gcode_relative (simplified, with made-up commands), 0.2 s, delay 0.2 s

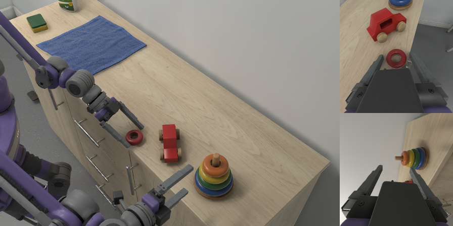R 623 -345 159, 70 68 -19, -14 -13 -98, 80. L 473 -73 24, 64 -37 -67, -50 -87 0, 76. Camera 577 -827 930, 2 68 -73, 100 -5 -2

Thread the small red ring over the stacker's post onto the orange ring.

T2 G91 G1 X0.3 Y-0.2 Z-1.4 A0.0 B0.0 C0.0 S70.0
